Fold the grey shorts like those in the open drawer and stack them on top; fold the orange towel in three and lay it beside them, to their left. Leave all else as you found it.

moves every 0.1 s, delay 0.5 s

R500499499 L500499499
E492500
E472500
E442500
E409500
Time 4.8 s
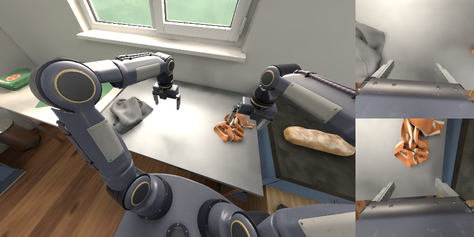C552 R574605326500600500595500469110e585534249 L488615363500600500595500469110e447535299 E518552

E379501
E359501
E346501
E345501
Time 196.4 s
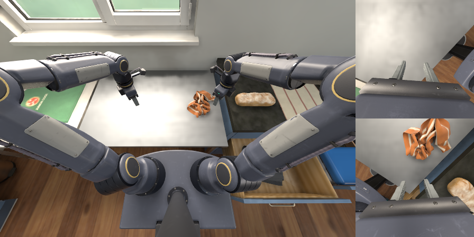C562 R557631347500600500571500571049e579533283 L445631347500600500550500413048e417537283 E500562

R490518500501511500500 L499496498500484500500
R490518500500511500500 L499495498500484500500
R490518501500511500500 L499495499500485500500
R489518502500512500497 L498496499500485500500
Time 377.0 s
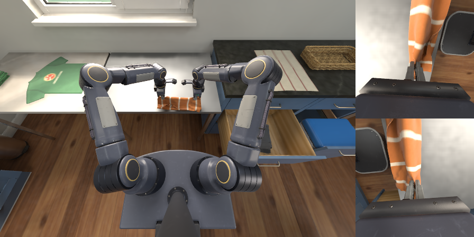C562 R533670382500600502500498600004e571567328 L476670382500600500501500400004e428577330 E500562

R500473494 L500472493
R500473493 L500473493
R500472493 L501473493
R500472493 L500472493
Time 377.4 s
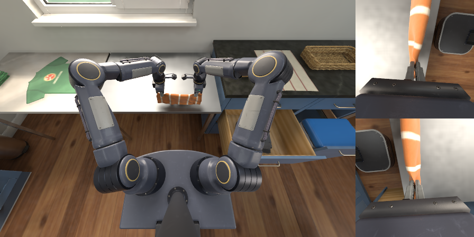C562 R532659380500600501500499600004e572561323 L476659380500600500501500400004e427570326 E500562

R500481494 L500481495
L500491498
hold
hold
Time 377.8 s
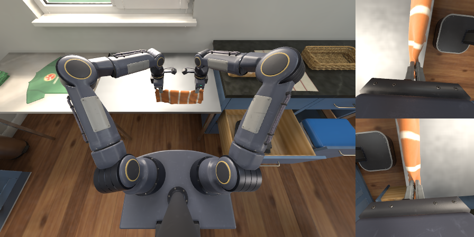C562 R533648378500600500500500600004e573555318 L476648378500600500501500400004e426564322 E500562

hold
hold
hold
hold
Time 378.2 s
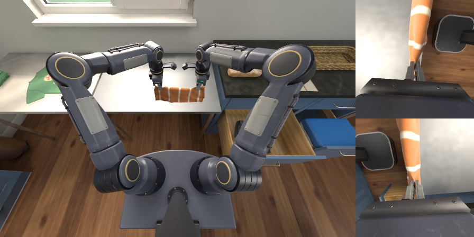C562 R533638376500600500500500600004e574552315 L476638376500600500501500400004e425560319 E500562

hold
R500499499
hold
hold
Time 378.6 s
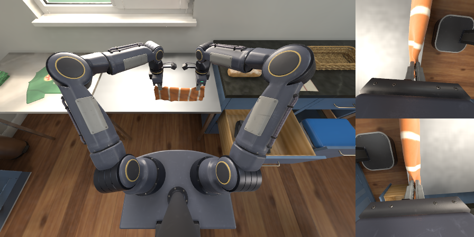C562 R533638376500600500500500600004e574552315 L476638376500600500501500400004e425560319 E500562

hold
hold
hold
hold
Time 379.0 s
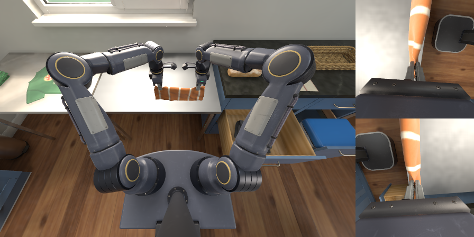C562 R533638376500600500500500600004e574552315 L476638376500600500501500400004e425560319 E500562

hold
hold
hold
hold
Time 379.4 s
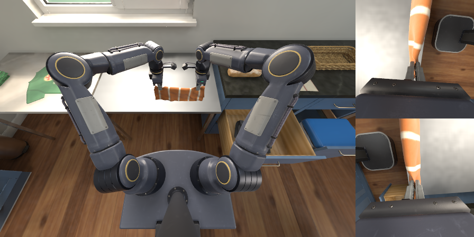C562 R533638376500600500500500600004e574552315 L476638376500600500501500400004e425560319 E500562

hold
hold
hold
hold
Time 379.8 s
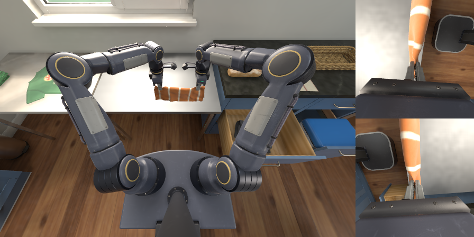C562 R533638376500600500500500600004e574552315 L476638376500600500501500400004e425560319 E500562

B498495500
B494484500
B488469499
B484457499
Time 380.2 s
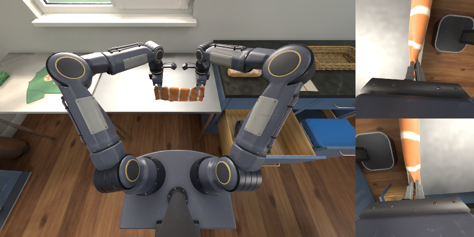C562 R533638376500600500500500600004e574552315 L476638376500600500501500400004e425560319 E500562

B482451499
B482452499
B484459499
B489470499
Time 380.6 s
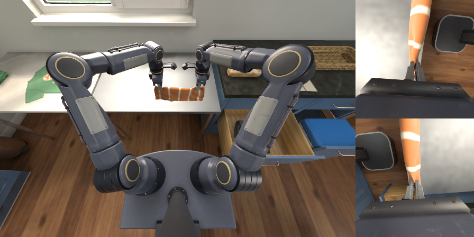C562 R533638376500600500500500600004e575552314 L476639376501600499501499400004e427560318 E500562

B494485499
B498493500
B500490500
B501481500
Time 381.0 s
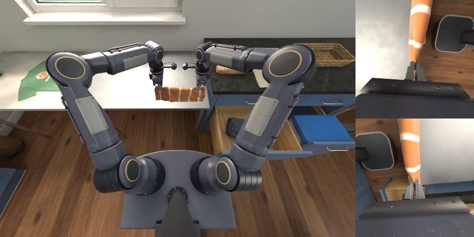C562 R532638376499600500500500600004e573552315 L476638376500600500501500400004e425560319 E500562

R505499499500500500500 B500472500
B500463500
B500456500
B500449500
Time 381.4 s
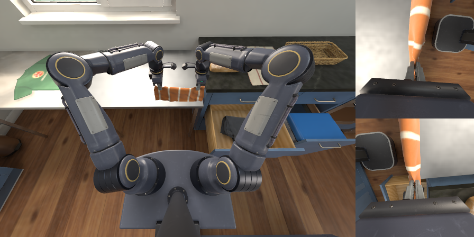C562 R532639376499600500500500600004e573552315 L475639376500600500501500400004e425560319 E500562

B500444500
B500438500
B500435500
B500431500
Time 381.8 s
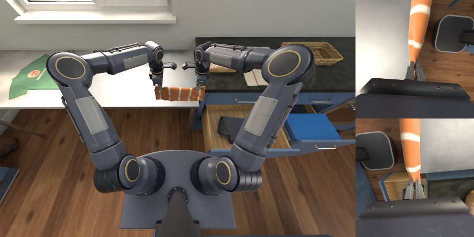C562 R533638376500600500500500600004e576552315 L476638376500600500501500400004e428560319 E500562

B500430500
B500429501
B500429501
B500431500
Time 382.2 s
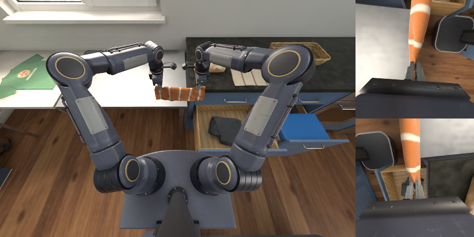C562 R533638376500600500500500600004e574552315 L476638376500600500501500400004e426560319 E500562

B500435499
B500437500
B500442500
B500447500
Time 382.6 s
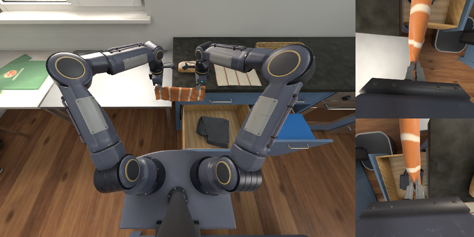C562 R533638376500600500500500600004e574552315 L476638376500600500501500400004e425560319 E500562

B500455500
B500461500
B500470500
B500478500
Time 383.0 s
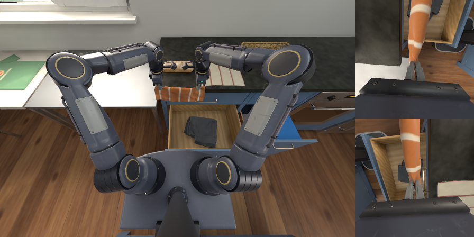C562 R532638376500600500500500600004e573552315 L476638376500600500501500400004e425560319 E500562

B500487500
hold
hold
hold
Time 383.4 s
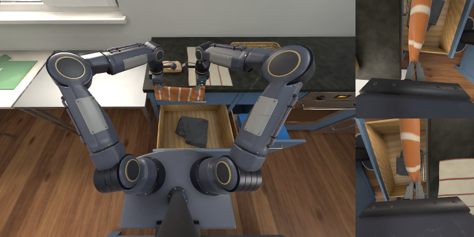C562 R532638376500600500500500600004e575552315 L476638376500600500501500400004e427560319 E500562

hold
hold
hold
R500500499 L500500499
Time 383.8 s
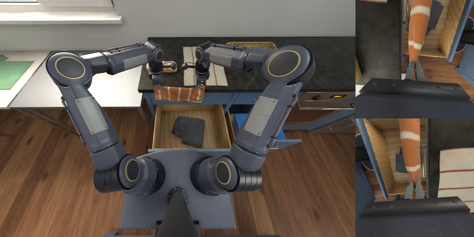C562 R532638376500600500500500600004e573552315 L475638376500600500501500400004e425560319 E500562

R500504499e500506501 L500504499e501506501
R500512499e500514501 L500512499e501514501
R500520499e500521502 L500520499e500521501
R500525499e499523502 L500525499e500524502
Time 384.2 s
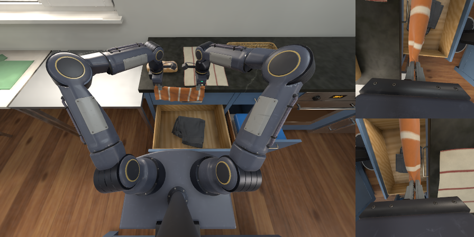C562 R533638376500600500500500600004e574552315 L476638376500600500501500400004e425560319 E500562

R500524499e499523502 L500524499e500523502
R500521499e500522502 L500521499e501522501
R500519498e500522501 L500519499e501521501
R500516498e500521500 L500515499e500521500
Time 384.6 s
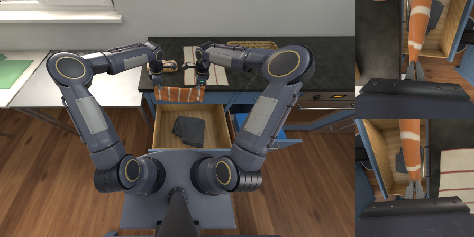C562 R533639376500600500500500600004e574552315 L476639376500600500501500400004e426560319 E500562

R500507499e500514499 L500508499e500514499
hold
hold
R500500499 L500499499
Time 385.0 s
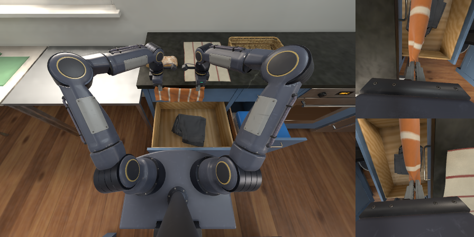C562 R533640376500600500500500600004e574553315 L476640376500600500501500400004e425562319 E500562

hold
hold
hold
hold
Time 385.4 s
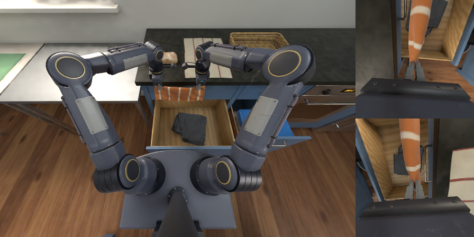C562 R533638376500600500500500600004e574552315 L476638376500600500501500400004e425560319 E500562

hold
R497504486500503501500 L498504498501503500500
R494508472500506501500 L496508497502506500500
R493510466500508501500 L495509496502508500500
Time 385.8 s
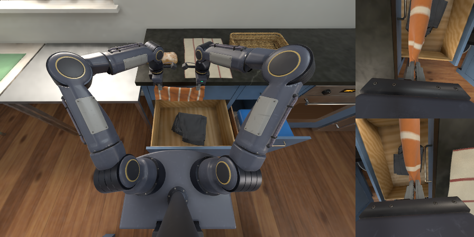C562 R533638376500600500500500600004e574552315 L476638376500600500501500400004e426560319 E500562

R492510468500508501500 L495509497502508500500
R491510470499507501500 L496510498502508501500
R490510471499507501500 L497510498502507501500
R489510472500507502500 L497510498502507500500
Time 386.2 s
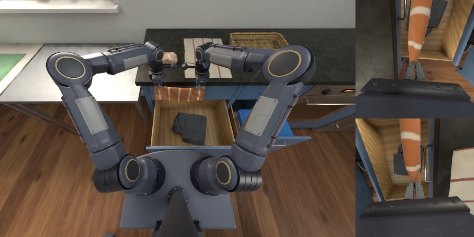C562 R532639376500600500500500600004e574551314 L476639376500600500501500400004e425560319 E500562

R488510473500508502500 L498510498502507500500
R487509474499508502500 L499509498503508501500
R486509475499507503500 L500509498503508502500
R484509475499507504500 L500509498503508502500
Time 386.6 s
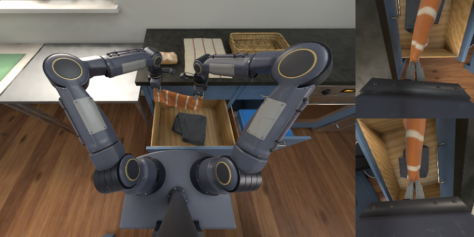C562 R529644361498600500512500599004e575546309 L474644375500600503488503401004e423561318 E500562

R483509475499507504500 L500509499504507501500
R481509476499508503500 L500509499504507501500
R480509477499508503500 L500508499503507502500
R479509477499507504500 L500509499503508502500
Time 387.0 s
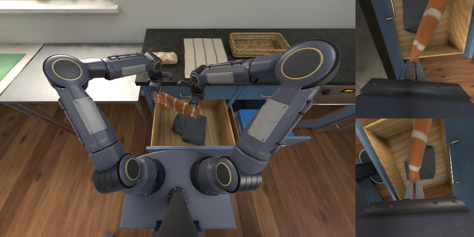C562 R524648350496600500523501597004e573544306 L473648375499600506477506403004e422562319 E500562

R480509479499507504500 L500509499504508502500
R479510480499508504500 L500510499504507502500
R479511481499508504500 L501511499504507502500
R480511484499507503500 L500512499503507502500
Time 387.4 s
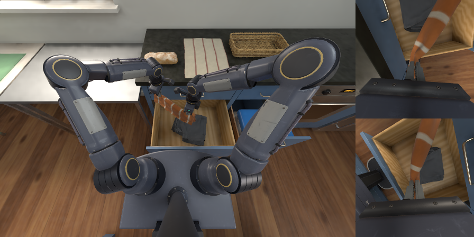C562 R518652341491600500532503595004e570542305 L473652374498599511468509406004e421562319 E500562

R480512486499507503500 L500512499503508502500e498507504
R478514487498508504500 L503513499504508502500
R477515488498509505500 L506515499504509503500
R475517489498509506500 L510517500504509504500
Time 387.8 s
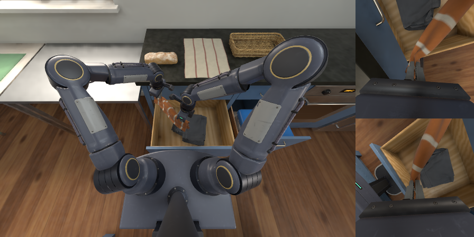C562 R507657330485599499544507590004e564542306 L473657374497599516456513411004e422563319 E500562

R475519490498509506500 L512518499503509504500
R476520491497509506500 L513520499503509503500
R478520492497509506500 L512521499503509503500
R482522494498509505500 L511522500504510504500
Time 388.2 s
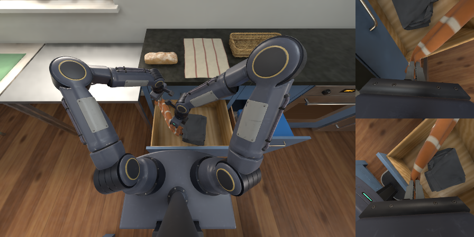C562 R498662325480598499553511584004e556543309 L473662374496598521445516418004e422565321 E500562

R487522496498508505500 L508522500504509504500
R491522498499503506500 L503522501504504503500
R495524500500499507500 L500523502504499502500e508517510
R497524502501496506500 L498524503504496502500
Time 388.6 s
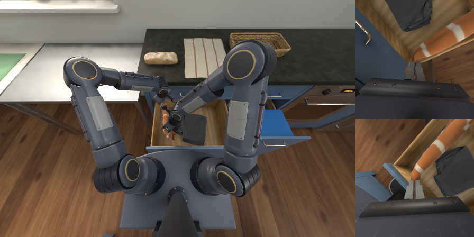C562 R488671321472596499562519576004e544547313 L478670374494596526434516427004e427568325 E500562

R497525503502495506500 L497525504504495502500
R498525503502495506500 L497525505504496501500
R498526504501495506500 L497525506504496501490
R498526504501495506500 L496525506504496502500
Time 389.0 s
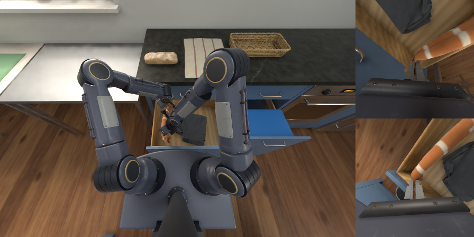C562 R482679319466594499568525569004e534554317 L481679374493595531425515435004e433573330 E500562

R498526504502495506500 L496526506504496503500
R498526504501496506500e506533517 L497526506503498503500
R497527504500497505500e508535516 L497526507502499503500
R497526504500497504500e513535515 L497525508502500503500
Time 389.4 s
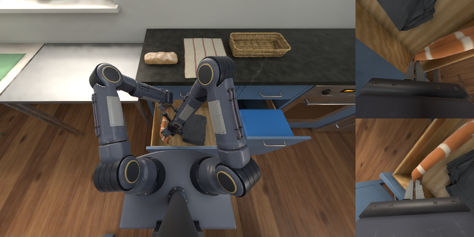C562 R480690321458591499562530572004e532565325 L480690376488593535429517432004e437581334 E500562

R497526505500497504500 L496526508502500504500
R497526506500497504500 L497525509502500504500e510528505
R497525505500498504500 L497524509502501504500
R498516502 L498515506
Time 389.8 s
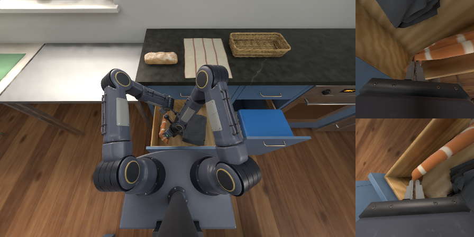C562 R479703324449586498554534577004e533579333 L478703378483591538432517429003e442590338 E500562

hold
L500498501
hold
hold
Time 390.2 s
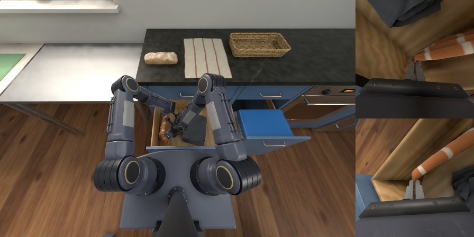C562 R477715327445583496550537578004e538594338 L477715381478589539431514429003e446600340 E500562

hold
hold
hold
hold
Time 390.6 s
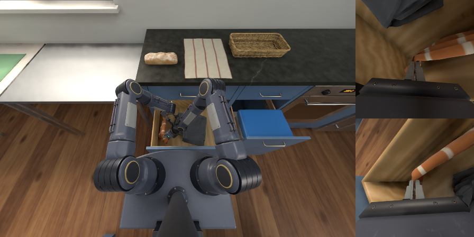C562 R477720328443582497549538578004e540600340 L476719382476589540430513429003e447604340 E500562

R500499500496504500500 L500499503502499500500
R500499502491510500500 L500499504503499499500
R500499503489512500500 L500499504503499499500
R500499504489513500500 L499499503502499499500
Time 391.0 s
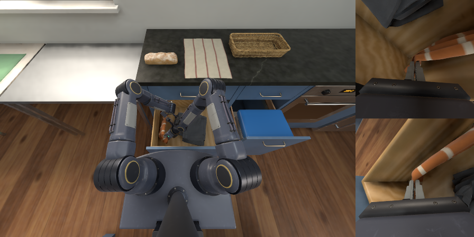C562 R477720328443582497549538578004e540600340 L476719382476589540430513429003e447604340 E500562

R500500504489513500500 L499500502502498498500
R500500504489514500500 L500500502502498498500
R500500503489514500500 L500500502502499499500
R499500503489514499500 L500500502502499499500
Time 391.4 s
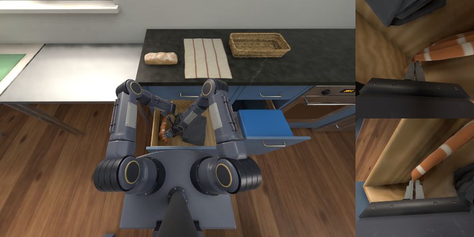C562 R477720329443582496557543570004e544601340 L476719383476588541431515429003e447605340 E500562

R499501502489513499500 L499501501502499499500
R499501501489513500500 L499501501502499499500
R500502501490513500500 L499501501
R500502501491513500500 L499502500
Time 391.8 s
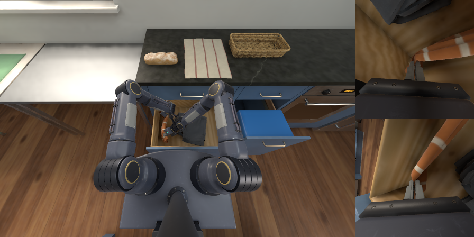C562 R476720331442581494567552552004e552607341 L476720384477587543433518428003e447605340 E500562

R499502501491513500500 L498502500500500501500
R499502500491513500500 L499503500
R499503500490513500500 L499503500501500502500
R499504500490513500500 L499504500
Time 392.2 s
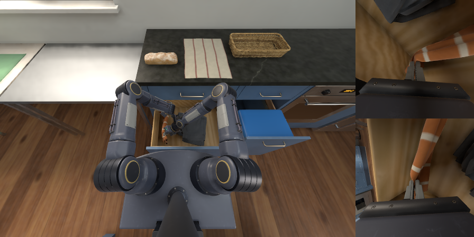C562 R476721332441581492577559526004e557610341 L476720385478586545434521427003e446606340 E500562

R499505500490513500500 L499505500500500501500
R498506500491512500500 L499505500500500501500
R498508500493510500500 L499507501500500502500
R498511500494508500500 L499510500499500502500
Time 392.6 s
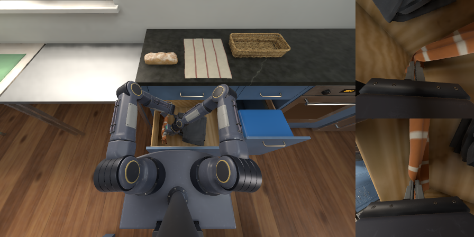C562 R476722332440580492580560503004e558613341 L475722386477586545434520427003e447607340 E500562

R498514501494508499500 L498514500499500502500
R498514500495507499500 L497514501499500502500
R499509500497505500500 L498509500
hold
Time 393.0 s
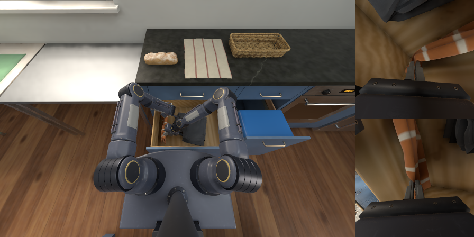C562 R475725333439579492578559480004e560617341 L474724386475586545434519427003e448609340 E500562

R500499500500500500500
hold
hold
hold
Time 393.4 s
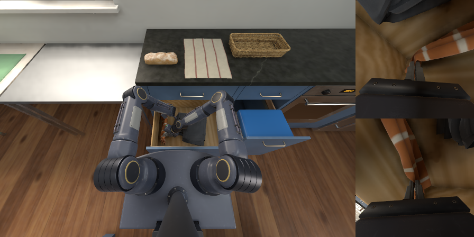C562 R474730333439579492576556468004e559622340 L474730386472586544434516427003e451615340 E500562

L501499500
R501499500 L502499500
hold
hold
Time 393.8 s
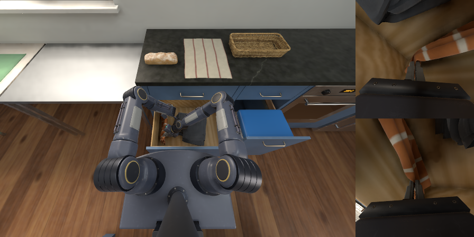C562 R474731333439579492576556467004e559623340 L473730386472586543434516427003e451615340 E500562

hold
hold
hold
hold
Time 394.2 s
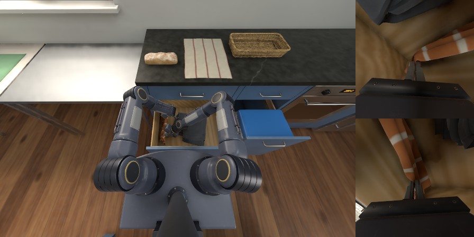C562 R474731333439579493576556467004e559623340 L474730387472586543434516427003e451615340 E500562

hold
hold
hold
hold
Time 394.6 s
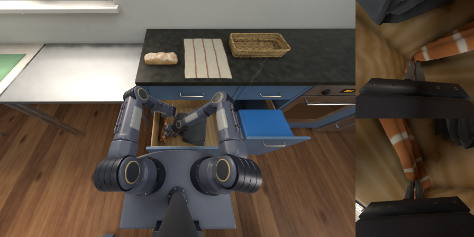C562 R474731333439579492576556467004e559623340 L474730387472586543434516427003e451615340 E500562

R500503499 L500502500
R501506499500500499500 L501506500
R502508499 L502508500
R503508499500500498500 L503508499
R506509499 L505509499500500499500e501512499
R508510499500501498500 L508509500500500498500
R511510499500501497500 L511510500499499498500
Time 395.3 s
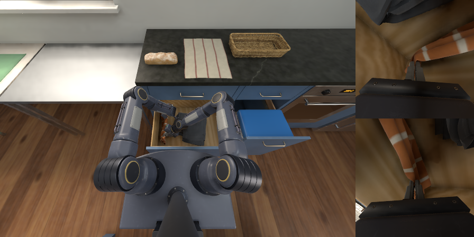C562 R474731333439579493576556467004e559624340 L474731387472586543434516427003e451616340 E500562

R513509499500500497500 L513509500499500498500
R513509499500499496500 L513508500499501497500
R512509498501498495500 L512508499499501496500
R511508499501497495500 L511507500499501497500
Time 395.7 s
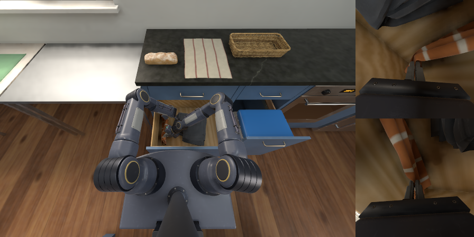C562 R476735333440580493577554467004e559626340 L475734387472586543434516427003e453619340 E500562

R512507499502497495500 L511507500500501497500
R511507499502498495500 L512507500500501496500
R511507499502498494500 L511507500499502496500
R512508499502496492500 L511508501498505497500
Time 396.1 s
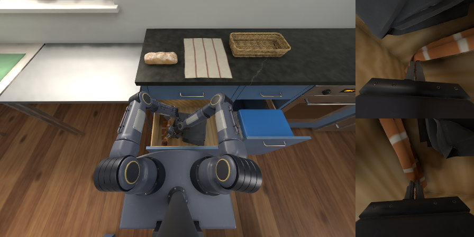C562 R480738333443582493579552467004e559626339 L480738387475587542434516426003e455624339 E500562

R512508500502494489500 L512508501497509498500
R511508501502494488500 L511508502497510497500
R508508501503494489500 L508507502497511497500
R505507500502494490500 L504506503497512500500e496510498
